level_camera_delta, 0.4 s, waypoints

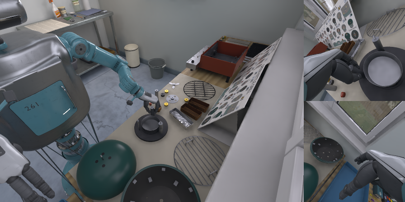R -283 351 131, 0 100 0, 78 0 -62, 96, tips 15 -12 123, 21 106 124, 4 106 125. L -30 637 594, 3 100 -3, -99 3 -12, 13, tips 15 -31 125, 24 -58 126, 6 -60 125. Base. Camera 1492, -4 68 73, 100 5 0

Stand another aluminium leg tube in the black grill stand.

L500505500500500500502t500501500i500499500m500499500
